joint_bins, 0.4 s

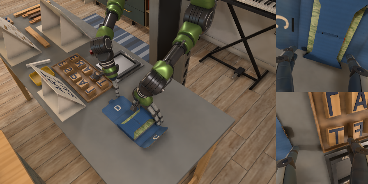R joints -19 -9 89 21 -64 125, 380 -106 35, -9 -22 -97, -37 -90 24, 126, tips 0 -72 147, 12 74 147, -12 73 147. L joints -6 2 76 32 -80 83, 451 147 27, 2 15 -99, -11 -98 -15, 126, tips 0 75 146, 12 -74 147, -12 -74 147. Torso joints 819. Base. Camera 970 446 845, -56 -37 -74, -51 86 -3

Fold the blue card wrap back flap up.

126 126 143 125 116 135 255 128 126 127 128 128 128 128 128 128 128 128 128 128 128 128 255 128 128 128 128 128 128 128 128 128 128 128 128 128
